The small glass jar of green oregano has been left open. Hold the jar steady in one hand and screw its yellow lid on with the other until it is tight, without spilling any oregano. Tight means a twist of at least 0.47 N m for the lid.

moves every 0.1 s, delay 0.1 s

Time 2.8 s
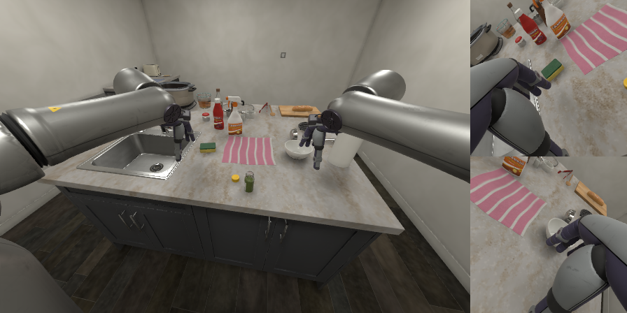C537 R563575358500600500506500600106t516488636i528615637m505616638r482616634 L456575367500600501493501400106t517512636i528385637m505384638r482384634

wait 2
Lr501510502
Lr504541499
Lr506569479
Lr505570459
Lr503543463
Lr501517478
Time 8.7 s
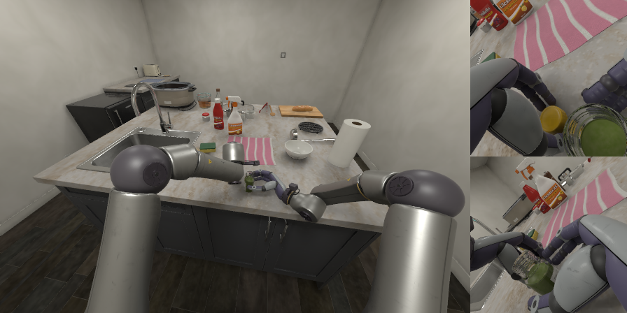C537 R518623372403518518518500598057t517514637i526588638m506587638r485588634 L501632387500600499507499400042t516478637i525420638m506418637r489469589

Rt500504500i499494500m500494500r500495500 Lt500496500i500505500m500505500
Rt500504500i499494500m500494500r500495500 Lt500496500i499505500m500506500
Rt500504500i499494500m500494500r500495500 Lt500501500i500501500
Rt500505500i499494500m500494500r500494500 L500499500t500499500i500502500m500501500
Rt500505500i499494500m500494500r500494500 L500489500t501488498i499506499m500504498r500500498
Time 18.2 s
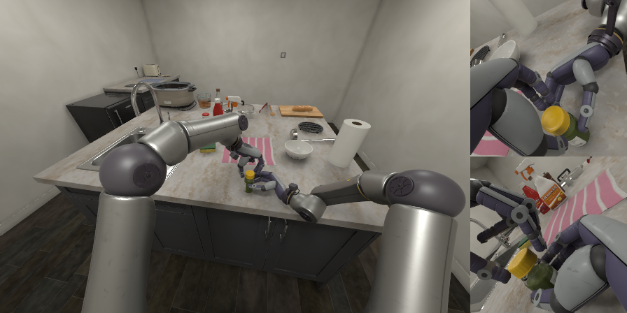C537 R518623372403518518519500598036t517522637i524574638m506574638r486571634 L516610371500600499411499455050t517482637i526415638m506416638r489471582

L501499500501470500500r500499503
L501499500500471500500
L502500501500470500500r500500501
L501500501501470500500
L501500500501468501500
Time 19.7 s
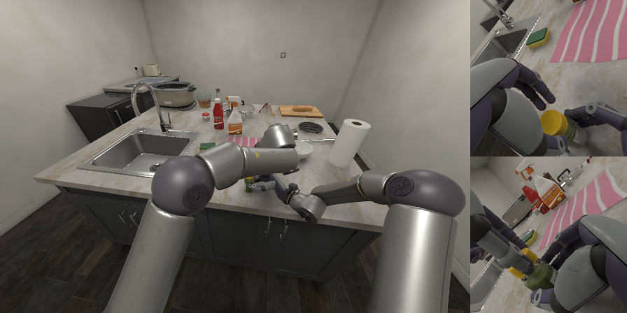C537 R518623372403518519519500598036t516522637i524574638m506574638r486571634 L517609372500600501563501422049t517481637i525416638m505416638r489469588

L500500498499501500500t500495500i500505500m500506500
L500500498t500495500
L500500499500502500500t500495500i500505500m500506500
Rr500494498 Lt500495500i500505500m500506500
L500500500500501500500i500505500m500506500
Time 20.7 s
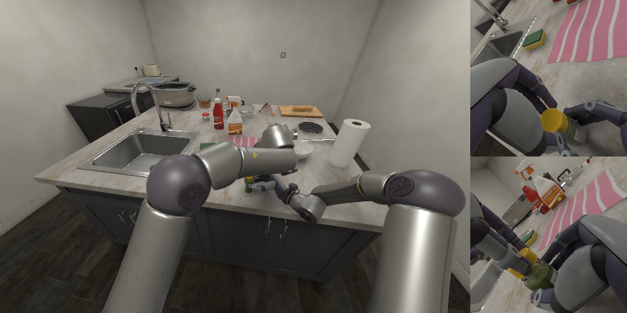C537 R518623372403518519519500598036t517522637i524574638m506574638r486571634 L517609371500600500559500420035t517477637i525426638m506425638r489469588

L500502499500515500500t502476494i499510497m500512495
L500502500500524500500i499510497m500512495r500501495
L500502500500532500500t500478494m500512496r500501495
L500503500500536500500t500475493i499511497m500513495r500501495
L501503499500536499500t500472492i499512497m500515495r500501495
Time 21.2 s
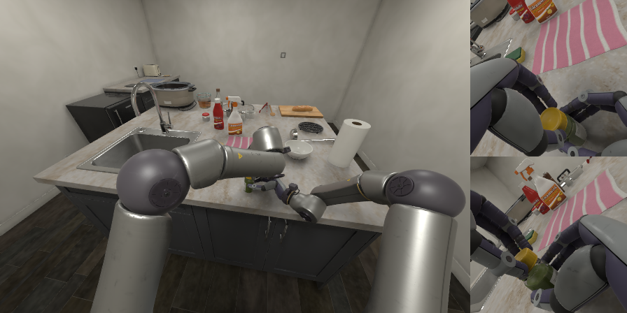C537 R518623372403518519519500598036t517522637i524574638m505574638r486571634 L517610371500600500528500404031t518474637i524427638m506426638r489471582

L500504499500536499500t501469490i499514496m500516494r500501495
L500504500500535499500r500501495
L500504500500531500500r500500495
L500504500500526500500t500470490r500500496
L500504500499522499500
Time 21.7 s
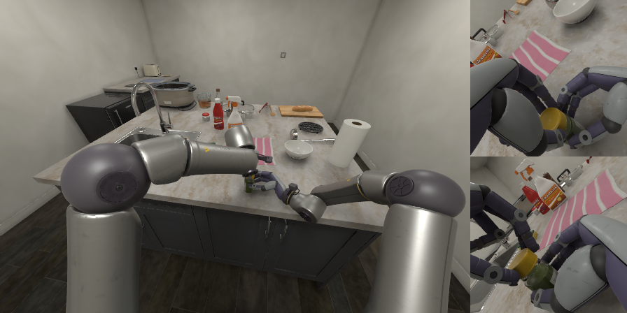C537 R518623372403518519519500598036t516522637i524574638m505574638r486571634 L517610370500600500463500407030t518473637i524427638m506426638r489473574

Rt501531492i499483495m500489496 L499504501499521500500
L500504501500521500500
L500504500500521500500
L500504500499521500500
L500504500499520500500
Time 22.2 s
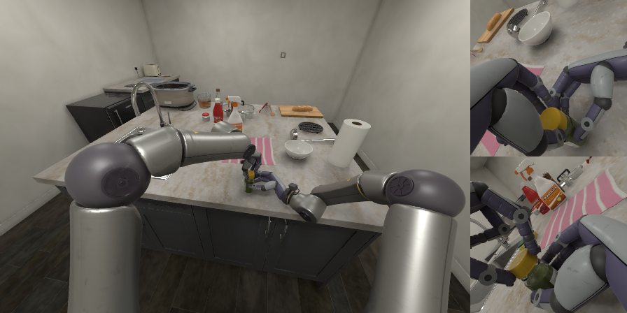C537 R518623372403518519519500598036t517522637i524574638m506574638r486571634 L517610370500600500430500429030t519473637i524427638m506427638r489473571

L500504500500519499500
L501504499500516499500t496470490r500500499
Rt501533491i499484495 L501504499499515500500
L501504499499515500500t493470490m500514494
L501504499499513500500
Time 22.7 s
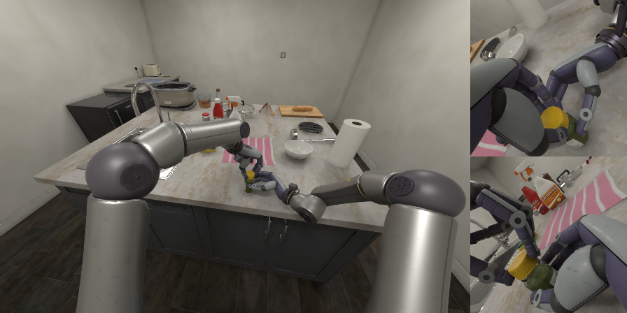C537 R519623372403518519519499598036t516521637i524573638m506573638r486571634 L517610370500600501411500454029t523473637i524426638m505428638r489473571

L501504499499512500500
L501504499499509500500t490470490
L501504499499506500500
L501504499499505500500
L501504499499505500500t488470490m500513495
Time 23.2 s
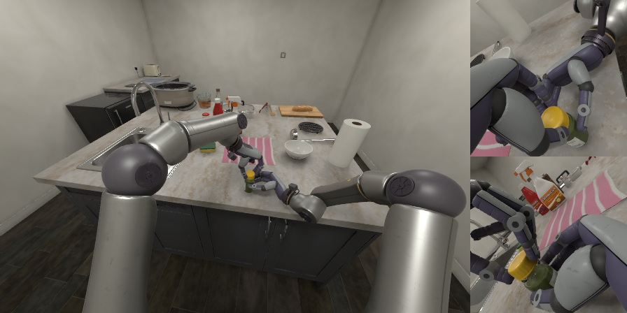C537 R519623372404518520520499598036t516521637i524572638m506573637r487570633 L517610371500600500405500469029t524473636i524426638m505429637r489473571

L501504499500506500500
L501504499500506500500
L501504499499505500500t486470490
L500504499499505500500
L500504499499506500500
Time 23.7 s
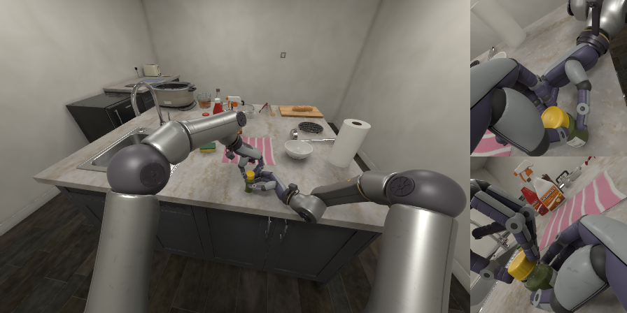C537 R519623372404518520520499598036t516520637i524572638m505573637r487570633 L517610371500600500403501476029t524473637i524427638m505429638r489473571

L501504499500506500500t485470490i499514496
L501504499500505501500
R500500500500500500500 L500500500500499500500
hold
Lt485470489i500515495
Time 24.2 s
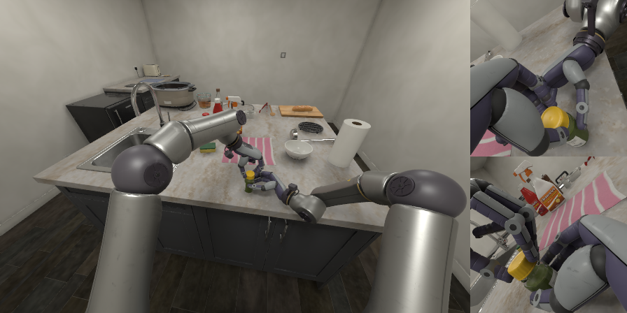C537 R519623372404518521521499598036t517520638i524572638m506572637r487570633 L517610371500600501402500478029t523473637i524426638m505428638r489473571

Rt501534490m500492497r500497499
hold
Rt500518497i500493498m500496499r500499500 L500500500500495500500t495485496i500507498m500507497
R500500500500497500500t499500500i500501500m500500501r500500501 L500500500500484500500t501500500i500500501m500501500
Rt500499500m500501500r500501500 L500499500500480500500t500501500i500499500m500499500
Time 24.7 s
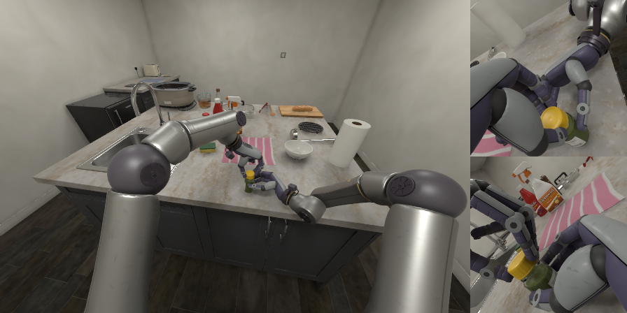C537 R519623372404518522522499598036t518520638i524572638m505572637r487569633 L517610371500600500404500473030t521473637i525426638m505427638r489473571

R500500500500499500500t500498500i500501500m500502500r500502500 L500499500500484500500t500501500i500499500m500499500
Rt500499500i500502500m500502499r500502499 L500499500500490500500t499501500i500498500m500498500
R500499500t500498500i500503500m500503500r500503500 L500499500500495500500t500502500i500497500m500498500
Rt499495499i501509500m500509500r499511500 L500493499500497500500t498507500i501491500m500489499r500499507
Rt499493499i501514500m500514500r499516501 L498483498500495500500t496512500i501487500m500485499r500499510
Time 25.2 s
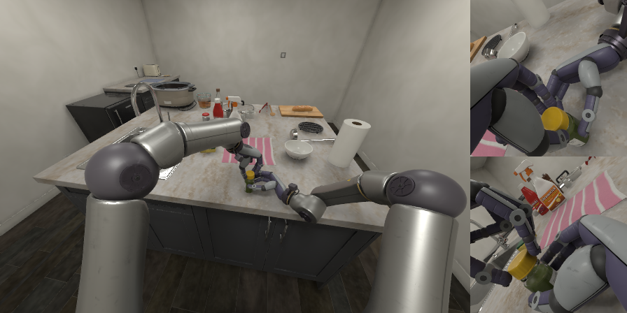C537 R519623372404518520520499598042t517517638i525576638m505575637r486572633 L517610371500600500414500449036t522476637i525423638m505424639r489473571

Rt499490499i502517500m500517500r498521500 L494474494500492500500t496515500i501484500m500483499r500499512
Rt500491500i501514500m500515500r498517500 L487468488500489500500t497510500r500498510
Rt500494500i501509500r499511500 L480469481500487500500r500498508
L472472474500486500500t499501500
R504499499 L468475470500486500500
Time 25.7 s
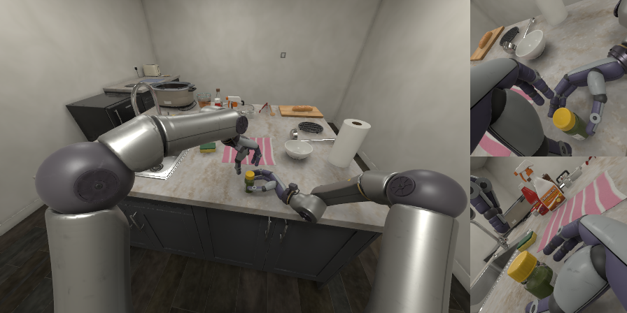C537 R519622372404518520520499598074t517505637i527596638m506596638r484596634 L511596365501600500424500435069t518491637i526405638m506406638r489470585

R512499497 L468478469500486500500t499500500
R521497495 L473483474499488501500
R526494493 L481487481499491501500
R528490493 L489493490
R529484494 L495497496500498500500
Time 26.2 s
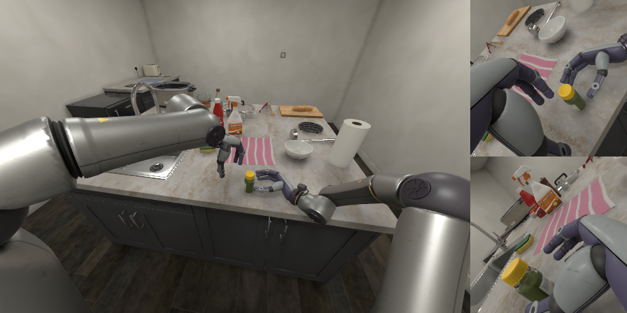C537 R527621370404518520520499598076t517505637i527597638m506598637r484598634 L496585351501600500441501419070t517492637i526405638m506405638r489470588

R528480494
R524477494
R519479496
R514484497
R508490498
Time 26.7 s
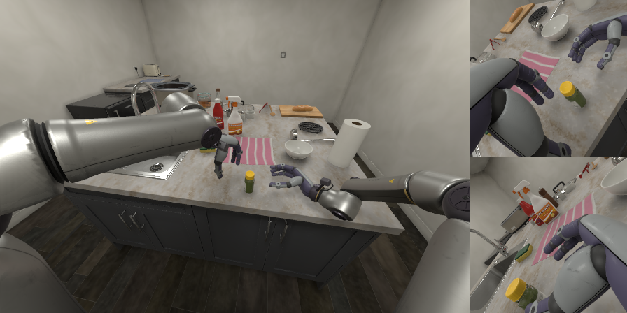C537 R541610367404518520520499598076t517505637i527597638m506598637r484598634 L495585350501600500443501418070t517492637i526405638m505405638r489470588

hold
hold
R500500500
hold
hold
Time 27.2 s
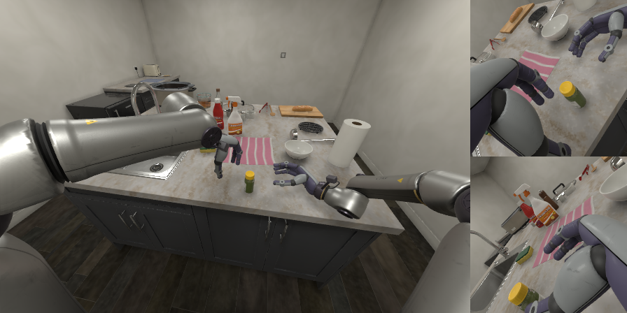C537 R543608367404518520520499598076t517505637i527597638m505598637r484598634 L495585350501600500443501418070t517492637i526405638m505405638r489470588

hold
hold
hold
hold
hold
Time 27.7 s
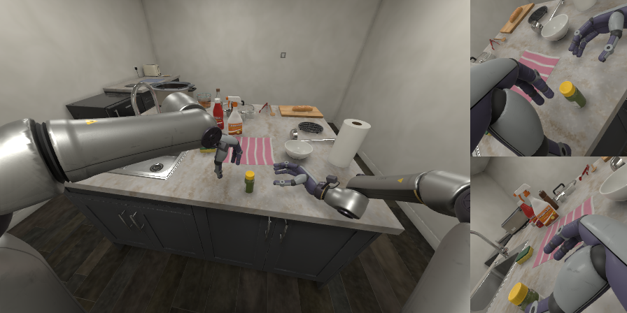C537 R543608367404518520520499598076t517505637i527597638m505598637r484598634 L495585350501600500443501418070t517492637i526405638m505405638r489470588

done
